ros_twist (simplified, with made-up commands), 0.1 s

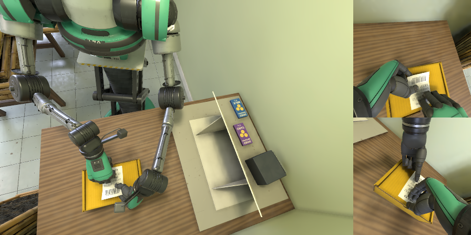R 496 65 924, -9 -2 -100, 95 31 -9, 10, tips 15 34 124, 21 59 126, 4 59 125, -12 60 122, -27 62 110. L 569 107 931, -31 -73 -61, -74 -22 63, 6, tips 15 -32 125, 15 -62 126, 7 -43 74, -9 -40 66, -21 -39 60. Base. Camera 565 241 1606, -41 10 -91, -3 99 12

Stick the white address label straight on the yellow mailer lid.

right_twist: {linear: {x: -0.001, y: -0.005, z: -0.006}, angular: {x: 0.00, y: 0.00, z: 0.00}}
right_gripper: {position: 0.011}
right_thumb: {thumb_x: 0.000, thumb_y: 0.000, thumb_z: 0.000}
right_index: {index_x: 0.000, index_y: 0.000, index_z: 0.000}
right_middle: {middle_x: 0.000, middle_y: 0.000, middle_z: 0.000}
right_ring: {ring_x: 0.000, ring_y: 0.000, ring_z: 0.000}
right_little: {little_x: 0.000, little_y: 0.000, little_z: 0.000}
left_twist: {linear: {x: 0.030, y: 0.009, z: 0.001}, angular: {x: 0.00, y: 0.00, z: 0.00}}
left_gripper: {position: 0.006}
left_thumb: {thumb_x: 0.000, thumb_y: 0.000, thumb_z: 0.000}
left_index: {index_x: 0.000, index_y: 0.000, index_z: 0.000}
left_middle: {middle_x: 0.000, middle_y: 0.000, middle_z: 0.000}
left_ring: {ring_x: 0.000, ring_y: 0.000, ring_z: 0.000}
left_little: {little_x: 0.000, little_y: 0.000, little_z: 0.000}
cmd_vel: {linear: {x: 0.000, y: 0.000}, angular: {z: 0.00}}
